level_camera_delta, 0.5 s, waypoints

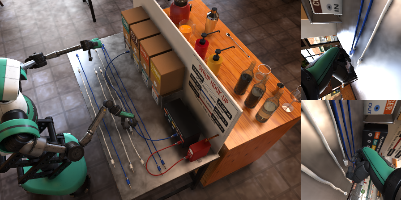R -127 1366 696, 21 67 -71, 91 15 40, 6, tips 18 31 105, 18 62 107, 6 43 73, -10 40 65, -21 39 59. L -441 1353 1417, -39 68 62, -90 -14 -41, 6, tips 18 -32 106, 18 -62 107, 6 -43 74, -10 -40 66, -21 -39 59. Base. Camera 2192, 0 83 56, 100 0 0

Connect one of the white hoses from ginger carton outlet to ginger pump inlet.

R501519501500512500503t500498501i500502501m500500501r500500500l500500501 L500534499500499501504t500502501i499497500m499500501r500500500l500500501 B500500500
